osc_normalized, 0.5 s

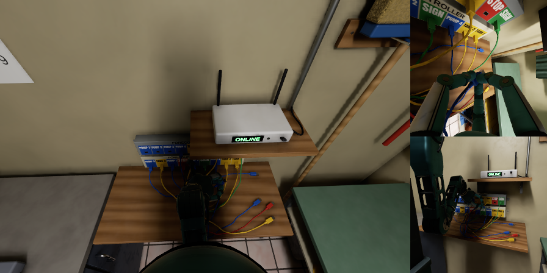R 439 -63 1067, 49 -63 -60, -50 -77 39, 7, tips 0 -15 152, 4 2 148, -14 8 153. Base. Camera 110 -2 1678, 68 -2 -73, -3 -100 0

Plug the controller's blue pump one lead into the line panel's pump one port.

[0.220, 0.660, 0.144, -0.007, -0.028, 0.361, 1.00, 0.000, 0.007, -0.006, 0.001, 0.001, 0.001, 0.007, -0.013, -0.013, 0.000, 0.000, 0.000]
